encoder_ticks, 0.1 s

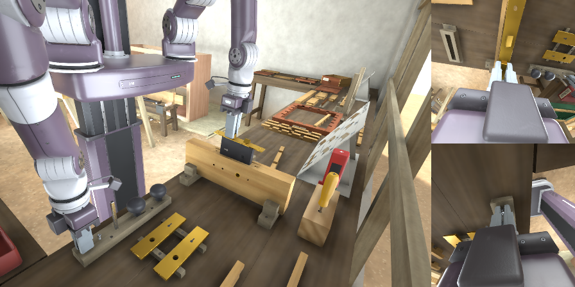R joints 38 58 40 101 0 -19 52, 243 -333 41, 0 0 -100, -100 1 0, 8. L joints -18 46 -4 127 5 13 13, 367 86 225, -5 -1 -100, 0 -100 1, 12. Torso joints 861. Base. Camera 668 -473 504, -48 75 -45, 82 57 7
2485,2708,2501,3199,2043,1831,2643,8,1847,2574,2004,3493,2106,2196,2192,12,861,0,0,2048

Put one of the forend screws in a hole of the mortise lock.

2483,2708,2502,3199,2044,1830,2645,0,1839,2585,2022,3507,2080,2125,2226,0,861,0,0,2048
